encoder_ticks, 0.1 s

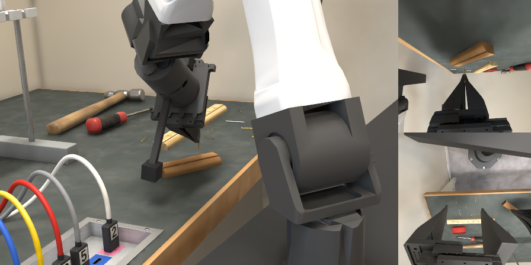R joints 10 2 99 76 90 9, 306 -249 192, 5 1 -100, -2 100 1, 75. L joints 33 22 125 -14 55 -28, 386 -5 49, 19 -81 -56, 97 24 -1, 1. Camera -88 706 310, 53 -80 -28, -84 -54 -4
2163,2070,3170,2916,3070,2153,75,2418,2298,3473,1888,2669,1733,1

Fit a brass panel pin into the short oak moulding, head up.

2163,2070,3170,2916,3070,2153,75,2418,2302,3473,1884,2669,1734,0
